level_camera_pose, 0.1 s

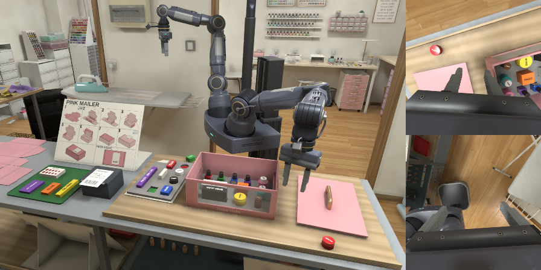R -222 221 1722, 0 100 0, -27 0 96, 110. L 284 494 749, -8 99 -11, -82 -1 58, 45. Base. Camera 655, 0 40 92, 100 0 0
R444555681500600500473500596110 L571623437492599489418499558045 B500500500

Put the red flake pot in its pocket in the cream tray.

L579629428491599487417500556045
